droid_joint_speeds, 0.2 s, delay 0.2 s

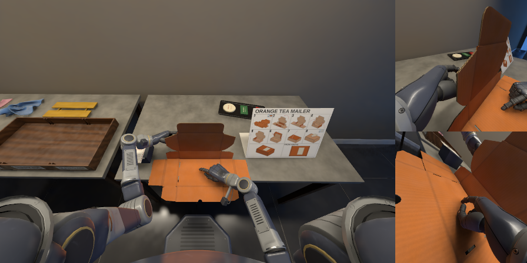R joints -16 -18 10 92 56 -42 -72, 369 -71 788, 20 22 -95, 65 70 30, 0, tips 33 78 94, 29 114 120, 5 40 64, -9 37 59, -22 37 54. L joints 4 20 18 68 61 -85 -42, 504 116 910, -16 -72 -68, -86 43 -25, 0, tips 33 -78 94, 29 -110 121, 5 -40 64, -10 -38 59, -22 -38 54. Torso joints 671. Base. Head 0 52. Camera 106 0 1526, 62 0 -78, 0 -100 0

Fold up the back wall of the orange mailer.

[0.00, 0.00, 0.00, 0.00, 0.00, 0.00, 0.00, 1.00, 0.000, 0.000, 0.000, -0.003, -0.007, 0.005, 0.000, 0.000, 0.000, 0.000, 0.000, 0.000, 0.000, 0.000, 0.000, 0.07, -0.12, -0.24, 0.59, -0.27, -0.45, -0.57, 1.00, 0.000, 0.000, 0.000, 0.000, 0.000, 0.000, 0.000, 0.000, 0.000, 0.000, 0.000, 0.000, 0.000, 0.000, 0.000, 0.000, 0.000, 0.000, 0.00, 0.00, 0.00]
